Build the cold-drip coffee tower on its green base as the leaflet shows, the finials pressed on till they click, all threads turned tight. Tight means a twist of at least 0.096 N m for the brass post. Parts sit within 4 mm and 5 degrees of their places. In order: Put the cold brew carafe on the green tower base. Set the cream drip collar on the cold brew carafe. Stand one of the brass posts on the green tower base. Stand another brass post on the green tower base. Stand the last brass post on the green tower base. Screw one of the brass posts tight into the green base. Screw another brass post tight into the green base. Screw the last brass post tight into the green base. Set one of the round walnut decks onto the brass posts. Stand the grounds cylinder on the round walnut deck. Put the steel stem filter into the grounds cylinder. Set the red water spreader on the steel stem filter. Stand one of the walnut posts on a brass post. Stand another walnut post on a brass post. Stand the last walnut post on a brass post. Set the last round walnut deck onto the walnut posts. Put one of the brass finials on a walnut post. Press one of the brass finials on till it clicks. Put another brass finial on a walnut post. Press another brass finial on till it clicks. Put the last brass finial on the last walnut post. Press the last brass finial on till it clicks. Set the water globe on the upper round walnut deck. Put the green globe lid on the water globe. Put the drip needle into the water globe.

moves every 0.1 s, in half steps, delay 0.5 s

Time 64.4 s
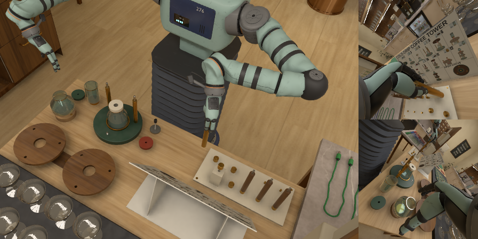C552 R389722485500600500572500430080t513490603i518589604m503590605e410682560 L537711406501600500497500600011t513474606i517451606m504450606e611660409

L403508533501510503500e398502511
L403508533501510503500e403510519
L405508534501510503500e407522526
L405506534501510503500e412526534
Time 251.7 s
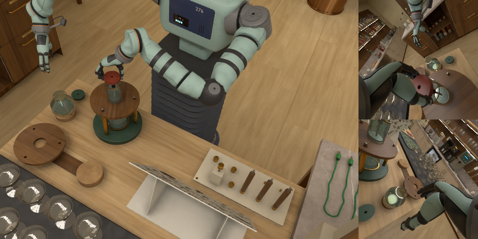C552 R389722485500600500502500400075t513496604i518583606m503583605e411650571 L455706454500600500600501501050t513495605i518432605m503432605e541684420

L503508502
L504508500
L503508499
L503508499
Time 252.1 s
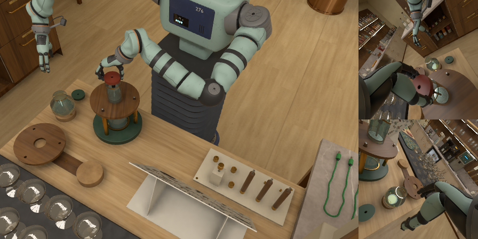C552 R388722485500600500502500400075t513496604i518583606m503583605e411650571 L455707454500600500600500501050t513495605i518432605m503432605e541685420

L503508502t500484499
L503504502
hold
hold
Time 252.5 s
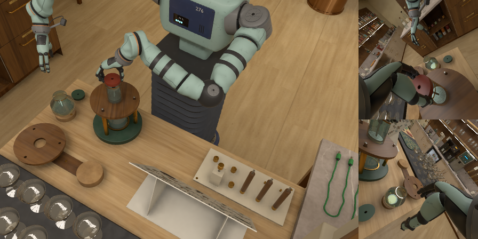C552 R388722485500600500502500400075t513496604i518583606m503583605e411650570 L455710454501600500600499501050t513495605i518432605m503432605e541687421

Lt500492500i500505500m500503500
Lt501500500i500501500m500501500
Lt500501500i500499500m500499500
Lt500501500i500498500m500498500
Lt500502500i500498500m500497500
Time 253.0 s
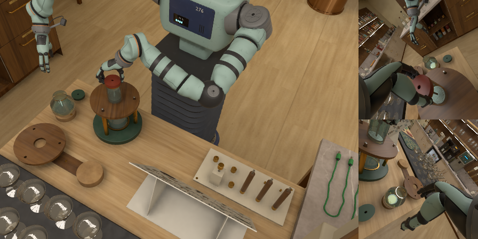C552 R388722485500600500502500400075t513496604i518583606m503583605e411650570 L455712454501600500600499501052t513496605i518432606m503431605e541688421

Lt500502500i500497500m500497500
Lt500509500i500488500m500489500
Lt500509499i500487500m500488500
Lt500506499m500490500
Lt500501500i500495500
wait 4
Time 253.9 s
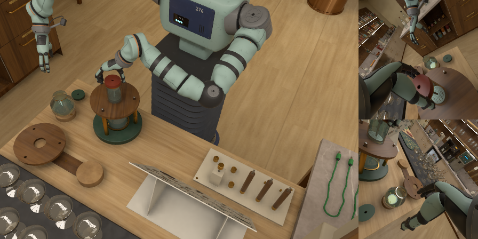C552 R388722485500600500502500400075t513496604i518583606m503583605e411650570 L455712454501600500600499501071t513504605i518421606m503421605e541689421

L506470499t500495500i500503500m500506501
L512444496t500490499i500508499m500512500
L531446484t500490499i500509499m500512500
L551458473t500491499i500509499m500511499
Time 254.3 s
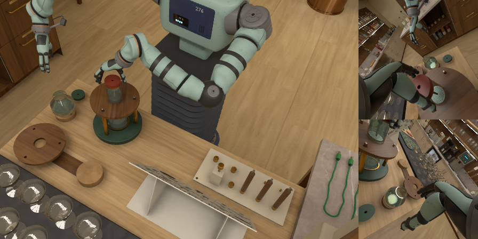C552 R388722485500600500502500400075t513496604i518583606m503583605e411650570 L455712454501600500600499501077t513506605i518415606m503416605e541688421

L572476461t500489500i500511500m500505500
L589490450t500494500i500506500m500505500e582508465
L594502446t500495500i500505500m500504500e592518471
L593512448t500499500i500501500m500501500e598518477
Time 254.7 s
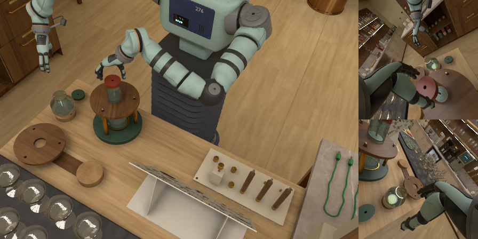C552 R388722485500600500502500400075t513496604i518583606m503583605e411650570 L456705453501600500600499501063t513499605i518422606m503424605e541685420

L593516448t500494500i500505500m500502500e602518485
L593518448t499500500i500501500m500501500e604518493
L592520449t500494500i500504500m500503500e606514501
L592520449t500501500i500501500m500501500e607512511
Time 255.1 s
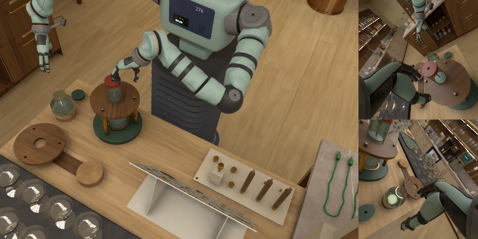C552 R389722485500600500502500400075t513496604i518583606m503583605e411650570 L472701444500600500600500501044t513489604i518432605m503432605e554683412

L593518448
L593520448t500502500
L591520447
L591520447e595500537
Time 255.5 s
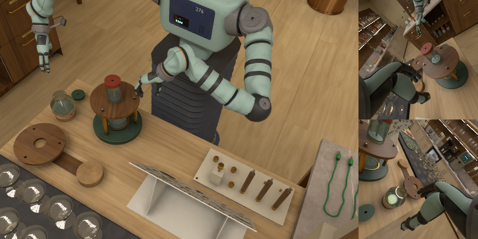C552 R389722485500600500502500400075t513496604i518583606m503583605e411650571 L492705432500600500600500501039t513486604i518435605m503435605e577687408

L593520448e589498543
L593520448498500499500e584490544
L591518447e575488546
L590518448e562490544
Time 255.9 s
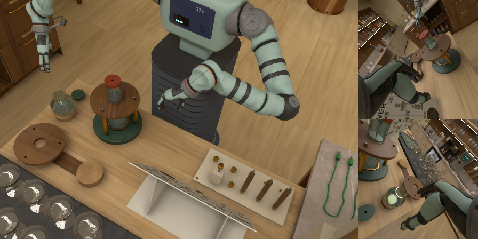C552 R389722485500600500502500400075t513496604i518583606m503583605e411650570 L512709420500600500600500501038t513486604i518436605m503435605e602689412

L592520449
L592520449
L591520447
L591520447e529500533
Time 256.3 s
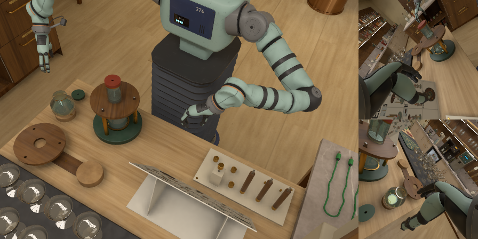C552 R389722485500600500502500400075t513496604i518583606m503583605e411650570 L532714408500600500600500501038t513486604i518436605m503435605e622688421

L590520448
L590520448
L589522450500498500500
L581524455
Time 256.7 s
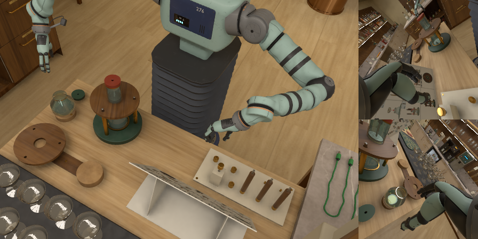C552 R389722485500600500502500400075t513496604i518583606m503583605e411650570 L552718396500600500600500501038t513486604i518436605m503435605e635685431

L560530469
L535534482
L517524492
hold
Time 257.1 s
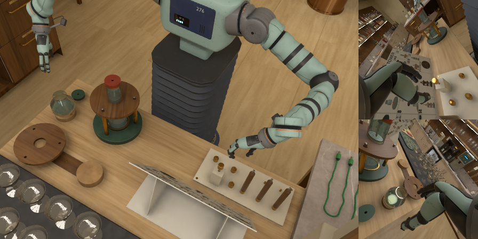C552 R389722485500600500502500400075t513496604i518583606m503583605e411650570 L571723384499600500600501501038t513486604i518436605m503435605e640685437

hold
hold
L501516503498500499500
L499534502
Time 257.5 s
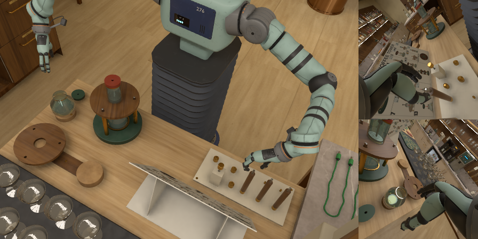C552 R389722485500600500502500400075t513496604i518583606m503583605e411650570 L582730377499600500600501502038t513486604i518436605m503435605e641687438

L500542500
L502544501
L501538503
L501530503
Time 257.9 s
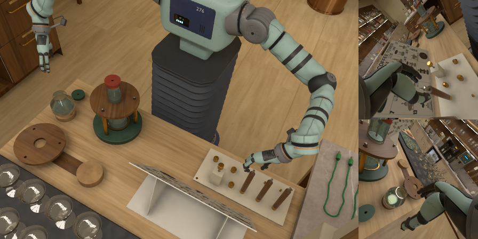C552 R389722485500600500502500400075t513496604i518583606m503583605e411650570 L583731377500600500600500502038t513486604i518436605m503435605e640688439

L499516502
hold
L502498501
hold
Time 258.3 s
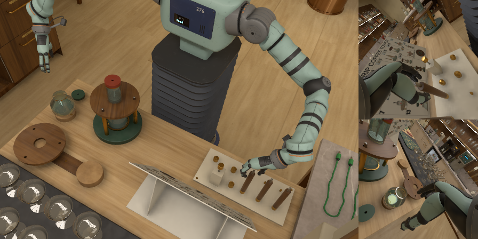C552 R389722485500600500502500400075t513496604i518583606m503583605e411650570 L582741377500600500600500502038t513486604i518436605m503435605e638693439

Lt501494500i500506500m500506500
Lt501489501i500505501m500505502
Li500505501m500505502
Lt501491500i500505500m500506500
Li500507500m500508499
Li500507499m500507498
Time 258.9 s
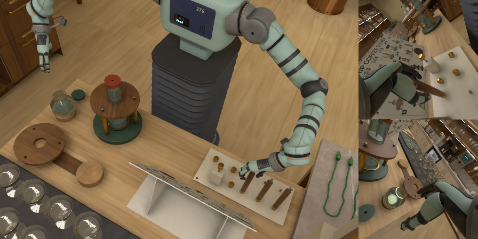C552 R389722485500600500502500400075t513496604i518583606m503583605e411650570 L582744377500600500600500502038t513486604i518436605m503435605e637696440

Lm500505499
Lt500497499i500506498
Lt500495499i499508498m500504499
Lt500493498i499508498m500505499
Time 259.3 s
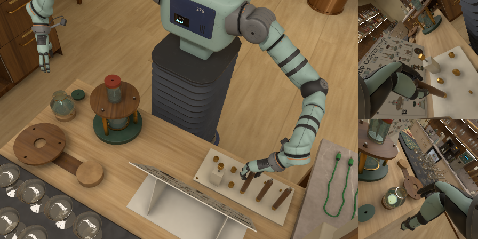C552 R389722485500600500502500400075t513496604i518583606m503583605e411650570 L582744377500600500600500502022t514476605i518442606m503441607e637696440

Lt500491498
Lt500489497m501504499
Lt499487497
L501492503
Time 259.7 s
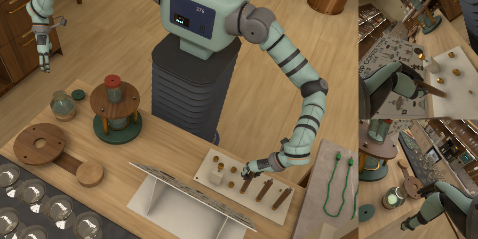C552 R389722485500600500502500400075t513496604i518583606m503583605e411650570 L582744377500600500600500502015t514475605i518447606m503448605e637696440

L501464503
L498434503
L485416509501502498500t499496499i501500500m499500499e511460486
L470406514500504500500t499494498
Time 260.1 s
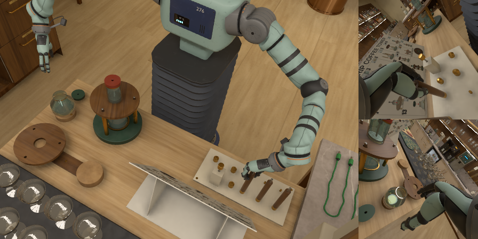C552 R389722485500600500502500400075t513496604i518583606m503583605e411650570 L582744377500600500600500502014t514475605i518449605m503450606e637696440

L459404519500506500500t499492497i500501499m498500498
L450406523500506500500t500491496i499503499m499502498
L445414527502506501500t501491496i499505498m500504498
L442424527502506501500t501491497i499507498m502507498
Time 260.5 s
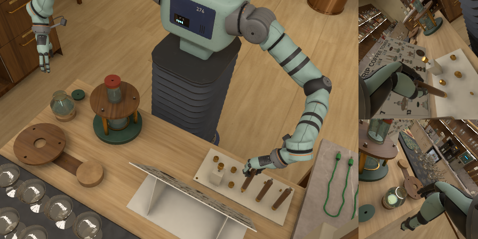C552 R389722485500600500502500400075t513496604i518583606m503583605e411650570 L582737377500600499600500502013t513475605i518449605m504449606e639692439

L430446531502508501500
L417468537501510503500
L409480542501510503500t499499501i500502500m501502500
L405484544501512503500t500498501m501503500e447518457
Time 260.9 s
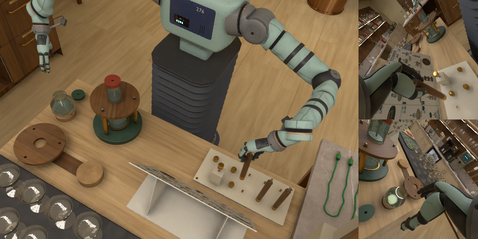C552 R389722485500600500502500400075t513496604i518583606m503583605e411650570 L573717381501600499600499498014t512473604i518447606m502446605e640681435

L403486545501512503500t500497501i500503500m500505500e441520455
L403486545499510502500t501493500m500506499e430520453
L403486545499510502500t502490499i499504499m500507498
L403484545501512503500t502488497m500506496
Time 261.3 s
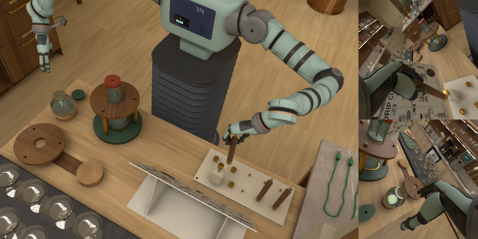C552 R389722485500600500502500400075t513496604i518583606m503583605e411650570 L558705388501600499600499492013t512473604i518448605m503447605e636675428

L404484543501512503500
L404486543501510503500
L403486545501510503500t499497498i500501499m501500500
L403486545499512502500t499498497i501501499e395508478
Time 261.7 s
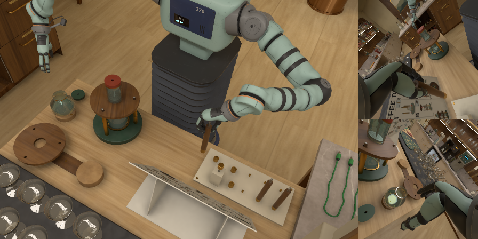C552 R389722485500600500502500400075t513496604i518583606m503583605e411650570 L536702398501600499599498484015t512476606i518449606m503448606e623678418

L403486545499512502500t498499497e394506484
L403486545501510503500t499496497i501502499e396500493
L403486545501510503500t500493498i500503499m500503499e396496500
L404484543499510502500t501491499i499504499m499504498e394492506
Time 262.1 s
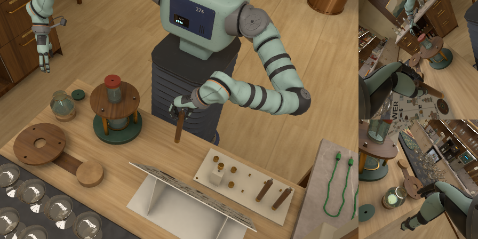C552 R389722485500600500502500400075t513496604i518583606m503583605e411650570 L515700407501600500597499476013t513474606i517448606m503449605e604680409

L405486544499512502500
L404486546501512503500
L403486545501510503500i500501500m501501499
L405488544499510502500m501502499
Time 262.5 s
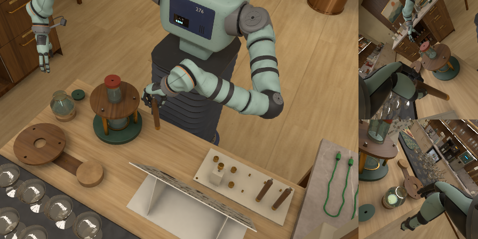C552 R389722485500600500502500400075t513496604i518583606m503583605e411650570 L493697417501600500595499468015t512475604i518448605m504447606e581680406

L411490543499510502500i499503500m502504499
L419496538498508503500i499505499m501506498
L441510529498506503500i499507498m501507498
L465522518499504502500i499508498m500508498
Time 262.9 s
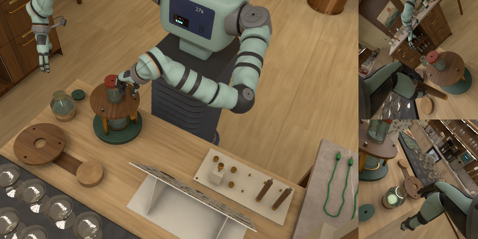C552 R388722485500600500502500400075t513496604i518583606m503583605e411650571 L471695426501600500591499460014t512474604i518448605m503448605e558677408

L486516507
hold
L503498502
hold
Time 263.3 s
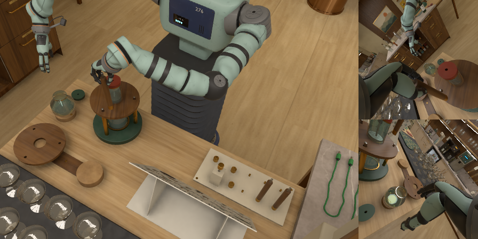C552 R388722485500600500502500400075t513496604i518583606m503583605e411650571 L451693435502600500588499453014t512473604i518447606m504447606e539672417

hold
hold
L506502499502502508500
L508506498501502513500
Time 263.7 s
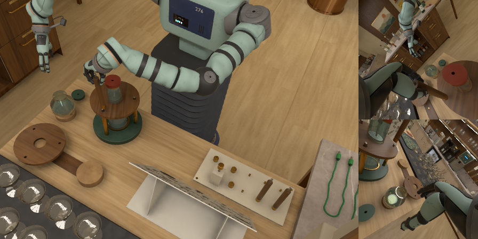C552 R388722485500600500502500400075t513496604i518583606m503583605e411650571 L446697438501600500587499452014t512475605i517450606m504449606e534673420

L507504500502500508500
hold
hold
hold
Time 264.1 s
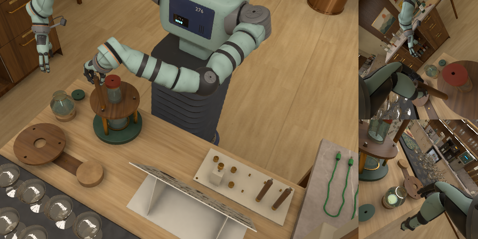C552 R388722485500600500502500400075t513496604i518583606m503583605e411650571 L445697438500600500587500451014t512476605i517450606m504449606e534673421

hold
L504496500
hold
L506496502
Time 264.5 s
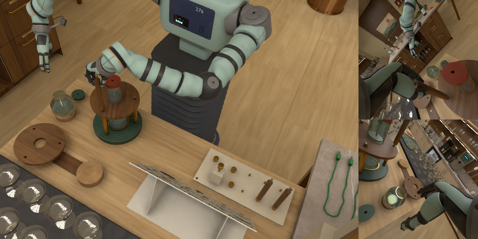C552 R389722485500600500502500400075t513496604i518583606m503583605e411650571 L446698437495600501587505451014t512476605i517450606m504449606e537677420

hold
hold
hold
L503500499
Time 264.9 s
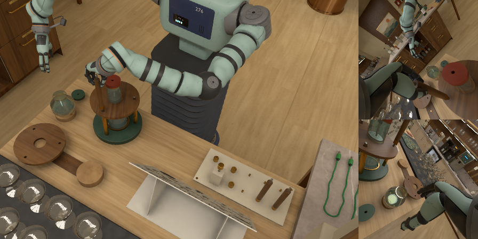C552 R388722485500600500502500400075t513496604i518583606m503583605e411650571 L446698437495600501587505451014t512476605i517450606m504449606e537677420

L504502498
L504504500
L504504500
L504504500
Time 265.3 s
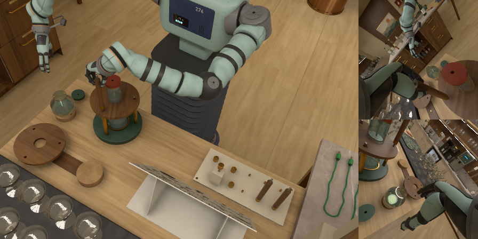C552 R388722485500600500502500400075t513496604i518583606m503583605e411650571 L446698438495600501587505451014t512476605i517450606m504449606e537677419

L502502501
L502500501
hold
hold
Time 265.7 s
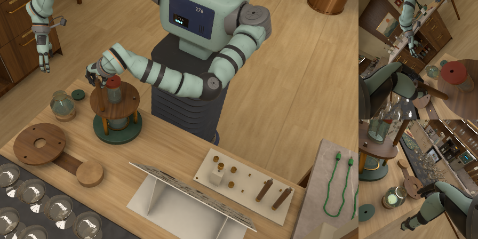C552 R388722485500600500502500400075t513496604i518583606m503583605e411650571 L446700437495600501587505451014t512476605i517450606m504449606e537678419

hold
L504500500
L504506500
L503508502
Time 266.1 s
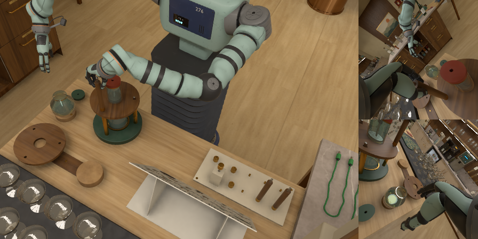C552 R388722485500600500502500400075t513496604i518583606m503583605e411650571 L446701437495600501587505451014t512476605i517450606m504449606e537678420

L503506502
hold
hold
Lt498507500i500495500m500494500
L503498499t498510499i499495500m500495499
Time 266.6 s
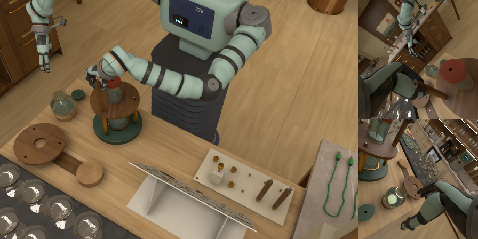C552 R388722485500600500502500400075t513496604i518583606m503583605e411650571 L446702437495600501587505451014t512476605i517450606m504449606e537679420

Lt499511499m501495499
Lt499509499i499495499m500494499
Lt500501500i501495500m500494500
Lt500497500i501494500m499495500
hold
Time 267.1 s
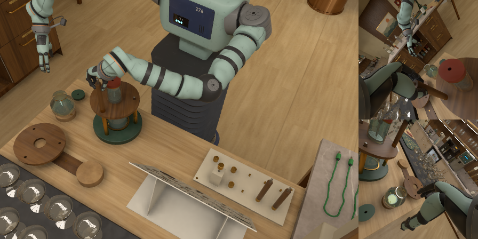C552 R389722485500600500502500400075t513496604i518583606m503583605e411650571 L446703437495600501587505451015t512477605i517449606m504449606e538680420

Lt500497500i501498500
hold
Lt500499500
hold
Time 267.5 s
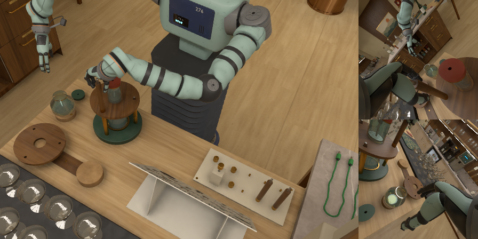C552 R388722485500600500502500400075t513496604i518583606m503583605e411650571 L446703437495600501587505451032t510487604i516443605m504441605e538680420

hold
L503466502t502503500i500496500m500497500
L504432500
L510418499
L519420496500498500500
L544442483500496500500m500499500
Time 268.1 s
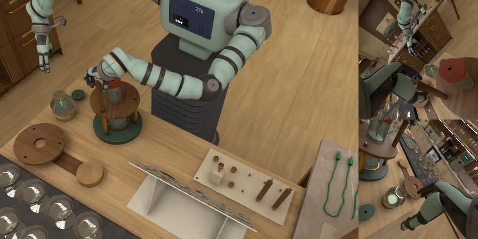C552 R388722485500600500502500400075t513496604i518583606m503583605e411650571 L446703437495600501587505451031t511483604i518439605m504439605e538680420

L568468472500494500500e551500468
L586494462501492498500e569518466
L598512458501490498500
L601522458501490498500
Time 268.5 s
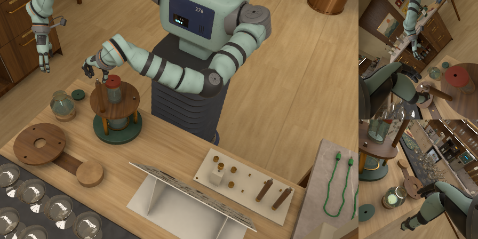C552 R388722485500600500502500400075t513496604i518583606m503583605e411650571 L447689437495600501587505451037t512485604i518435605m504436605e537673418

L600528459499492497500
L597530460499492497500
L597528460502490497500
L598528458502490497500e594526501
